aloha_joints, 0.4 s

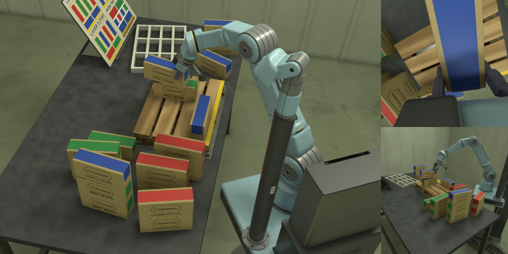R joints -23 32 -3 93 7 43 -50, 605 245 940, 25 27 -93, 74 -68 0, 57. Torso joints 438. Base. Camera -735 663 2072, 66 -24 -71, -31 -95 3
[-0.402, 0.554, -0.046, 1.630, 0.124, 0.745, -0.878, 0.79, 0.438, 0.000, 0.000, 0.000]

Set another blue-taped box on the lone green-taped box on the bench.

[-0.586, 0.524, -0.044, 1.691, 0.101, 0.675, -0.725, 0.66, 0.438, 0.000, 0.000, 0.000]
